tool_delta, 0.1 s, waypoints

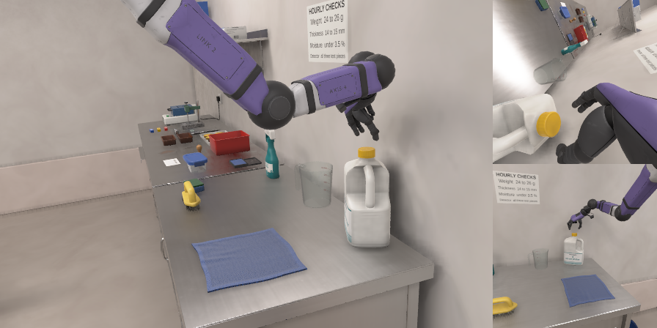R 316 262 1076, 43 89 12, -26 0 96, 67, tips 15 7 122, 23 89 122, 6 89 123, -9 31 78, -18 32 70. Base. Camera 579, -2 29 96, 100 8 0

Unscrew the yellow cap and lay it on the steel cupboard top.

R514501522491500483499t500501500m500500500r500500500l501500500 B500500500
